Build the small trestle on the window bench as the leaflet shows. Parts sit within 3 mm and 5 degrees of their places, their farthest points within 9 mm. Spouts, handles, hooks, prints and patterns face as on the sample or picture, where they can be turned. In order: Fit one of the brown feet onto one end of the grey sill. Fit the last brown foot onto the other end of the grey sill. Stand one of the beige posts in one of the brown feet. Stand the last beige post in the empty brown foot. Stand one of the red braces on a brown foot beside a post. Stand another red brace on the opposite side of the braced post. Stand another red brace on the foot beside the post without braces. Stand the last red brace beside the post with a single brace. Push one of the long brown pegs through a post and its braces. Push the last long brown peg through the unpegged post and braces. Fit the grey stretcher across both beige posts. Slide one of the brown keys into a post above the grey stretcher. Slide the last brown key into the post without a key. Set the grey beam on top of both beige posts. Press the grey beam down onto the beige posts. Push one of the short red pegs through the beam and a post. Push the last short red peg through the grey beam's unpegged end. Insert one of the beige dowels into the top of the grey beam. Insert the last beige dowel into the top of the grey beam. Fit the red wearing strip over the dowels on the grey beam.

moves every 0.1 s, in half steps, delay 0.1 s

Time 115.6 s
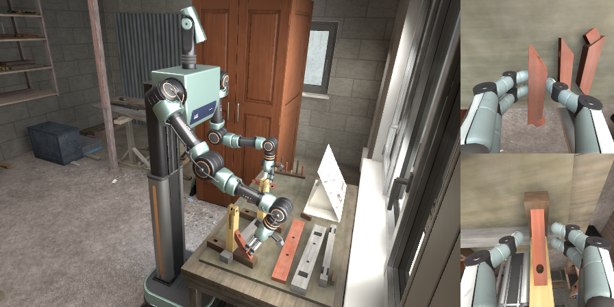C523 R527702483464590523445499417039t500472646i512528647m488527647e482625506 L559704616500600500451500413018t500517645i512483646m488483647e486646651

hold
R504490502506494496500 L501480490494500504500
R510482505511490491500 L503460476487502509500
R516474505517486487500 L508440461479502515500
R520470507521482483500 L509428451473502518500
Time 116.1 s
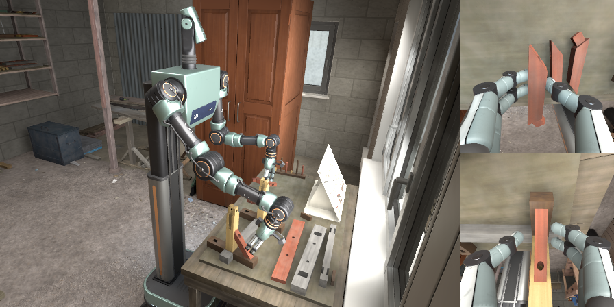C523 R530699484467590528450509414039t500472646i512527647m488527647e482624505 L559697611494599491451489414018t500517645i512483646m488483647e491646652

R523464509523478479500 L511418445469502520500
R523464511525478478500 L509418447467502522500
R521466509525480478500 L509416447467502522500
R522464507523480477500 L509414445467502522500
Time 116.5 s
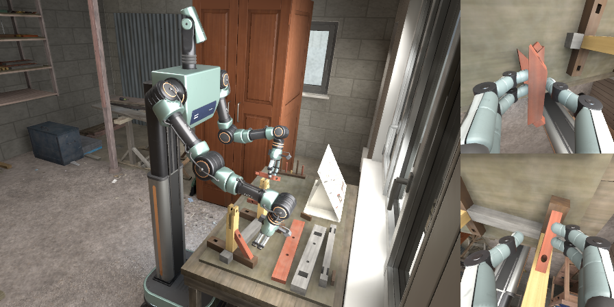C523 R535692486476589539468531411039t500472646i512527647m488527647e482622502 L561679599479593469453462420018t500517645i512483646m488483647e504644653

R521464509523478477500 L509416443467500522500
R521464509522478475500 L508416441467500520500
R519466509522480475500 L511416443467502520500
R517466509520480475500 L509418443467502520500
